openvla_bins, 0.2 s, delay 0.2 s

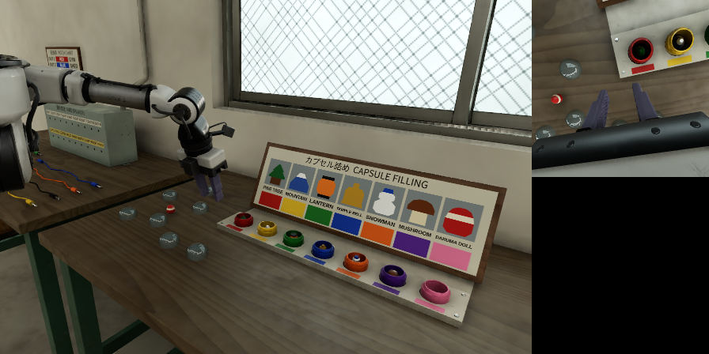R -132 39 838, 15 84 52, 80 21 -57, 37. Base. Camera 416, 2 -94 -33

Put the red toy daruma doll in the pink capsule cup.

95 122 145 133 129 124 86 128 128 128
